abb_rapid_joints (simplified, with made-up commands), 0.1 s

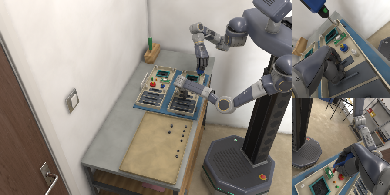R joints 104 54 -67 124 109 -112 -61, 237 -282 186, 2 3 -100, 7 100 3, 24, tips 18 28 124, 22 58 123, 2 77 127, -13 75 122, -29 68 109. L joints -27 55 -49 43 74 -75 -75, 367 -233 5, 0 -1 -100, 60 80 -1, 3, tips 18 -34 103, 18 -61 106, 7 -44 66, -10 -42 58, -21 -41 53. Torso joints 589. Base. Camera 980 1013 1228, -20 -72 -66, -95 31 -5
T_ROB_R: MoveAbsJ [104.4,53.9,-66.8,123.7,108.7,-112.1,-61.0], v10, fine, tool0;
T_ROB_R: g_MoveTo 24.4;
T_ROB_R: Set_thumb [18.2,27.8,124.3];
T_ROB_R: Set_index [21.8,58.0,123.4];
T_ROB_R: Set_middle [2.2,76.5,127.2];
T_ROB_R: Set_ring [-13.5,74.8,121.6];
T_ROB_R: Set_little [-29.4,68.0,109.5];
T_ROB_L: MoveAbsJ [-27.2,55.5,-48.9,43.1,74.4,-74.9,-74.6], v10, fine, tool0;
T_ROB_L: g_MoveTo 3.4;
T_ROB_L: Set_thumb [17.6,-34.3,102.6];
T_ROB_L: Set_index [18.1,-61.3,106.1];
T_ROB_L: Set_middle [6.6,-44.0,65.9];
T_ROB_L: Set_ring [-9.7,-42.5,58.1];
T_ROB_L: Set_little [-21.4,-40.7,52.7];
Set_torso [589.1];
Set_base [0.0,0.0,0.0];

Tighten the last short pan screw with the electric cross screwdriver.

T_ROB_R: MoveAbsJ [104.3,53.9,-66.8,123.7,108.6,-112.1,-61.1], v20, fine, tool0;
T_ROB_R: g_MoveTo 9.5;
T_ROB_R: Set_thumb [18.1,56.9,113.2];
T_ROB_R: Set_index [20.3,50.1,120.4];
T_ROB_R: Set_middle [5.0,56.4,121.2];
T_ROB_R: Set_ring [-13.0,70.7,120.6];
T_ROB_R: Set_little [-25.9,65.9,109.2];
T_ROB_L: MoveAbsJ [-27.4,55.0,-49.2,41.9,74.1,-74.4,-75.3], v80, fine, tool0;
T_ROB_L: g_MoveTo 3.1;
T_ROB_L: Set_thumb [17.4,-33.1,104.7];
T_ROB_L: Set_index [18.2,-58.5,106.4];
T_ROB_L: Set_ring [-9.8,-42.6,57.9];
T_ROB_L: Set_little [-21.1,-40.7,52.6];
